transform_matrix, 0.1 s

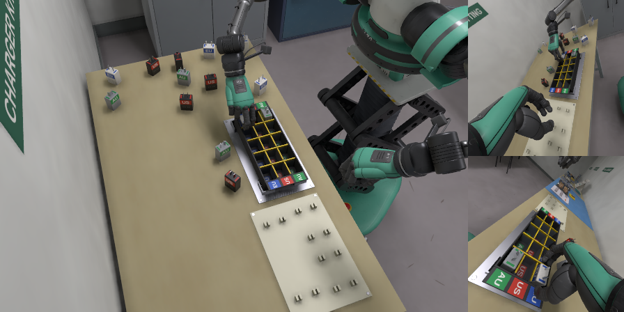R 505 -19 865, 1 -1 -100, 13 99 -1, 51, tips 14 12 124, 24 79 125, 6 78 126, -10 41 60, -21 39 54. L 402 372 1004, 3 -4 -100, -62 78 -5, 13, tips 15 -33 124, 24 -61 126, 6 -61 125, -10 -41 66, -22 -39 60. Base. Camera 857 701 1751, -24 -54 -80, -92 40 0
right matrix: -0.991 0.132 0.005 0.505 0.132 0.991 -0.006 -0.019 -0.006 -0.006 -1.000 0.865; gripper: 0.051; thumb: 0.014 0.012 0.124; index: 0.024 0.079 0.125; middle: 0.006 0.078 0.126; ring: -0.010 0.041 0.060; little: -0.021 0.039 0.054
left matrix: -0.782 -0.622 0.030 0.402 -0.623 0.781 -0.035 0.372 -0.002 -0.046 -0.999 1.004; gripper: 0.013; thumb: 0.015 -0.033 0.124; index: 0.024 -0.061 0.126; middle: 0.006 -0.061 0.125; ring: -0.010 -0.041 0.066; little: -0.022 -0.039 0.060
base: 0.000 0.000 0.000

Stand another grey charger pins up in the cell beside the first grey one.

right matrix: -0.991 0.132 0.005 0.506 0.132 0.991 -0.006 -0.019 -0.006 -0.005 -1.000 0.877; gripper: 0.050; thumb: 0.015 0.014 0.124; middle: 0.006 0.079 0.126; ring: -0.010 0.040 0.064; little: -0.022 0.039 0.056
left gripper: 0.014; ring: -0.010 -0.041 0.065; little: -0.021 -0.039 0.060
